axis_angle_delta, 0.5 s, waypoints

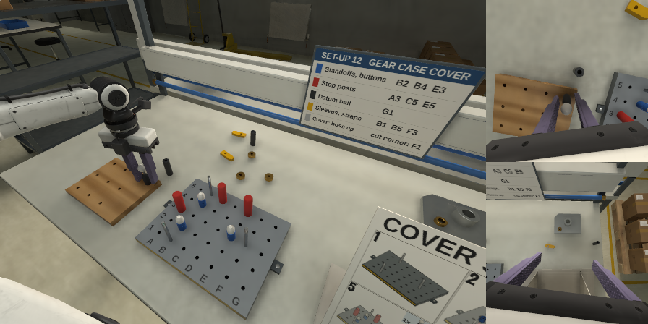R 438 -333 309, 28 -9 -95, -31 -95 0, 128. L 447 458 43, 0 0 -100, 18 -98 0, 39. Base. Camera 148 31 498, 69 27 -67, 37 -93 0

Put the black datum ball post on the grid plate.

right position: 0.0 0.0 0.0
left position: 0.0 0.1 0.0; rotation: 0.17 -0.98 0.10 0.1; gripper: 0.0
base: 0.0 0.0 0.0
